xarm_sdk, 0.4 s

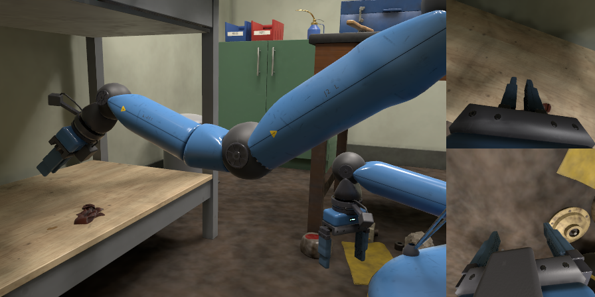R 432 90 157, 0 0 -100, 0 -100 0, 94. L 644 733 386, 41 62 -67, 84 -54 0, 19. Camera -259 666 590, 92 -35 -19, -36 -93 1
right.set_servo_cartesian([431.8, 89.5, 156.6, 180.0, 0.0, 0.0])
right.set_gripper_position(850)
left.set_servo_cartesian([643.6, 733.4, 385.9, 180.0, -48.1, 57.0])
left.set_gripper_position(172)

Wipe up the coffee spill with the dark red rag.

right.set_servo_cartesian([431.8, 89.4, 156.6, 180.0, 0.0, 0.0])
left.set_servo_cartesian([702.8, 676.8, 338.5, 179.9, -49.5, 51.5])
